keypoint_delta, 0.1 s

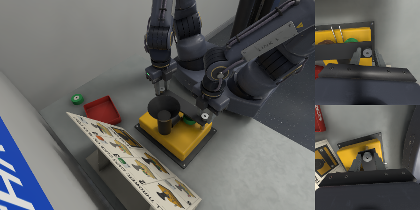R -8 522 530, 0 100 0, 80 0 60, 36. L 142 522 386, 0 100 0, 60 0 -80, 36. Base. Camera 676, -4 76 65, 100 5 0

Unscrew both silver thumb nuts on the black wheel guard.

R499501500527500527475500473 L501500500472499525527499474 B500500500
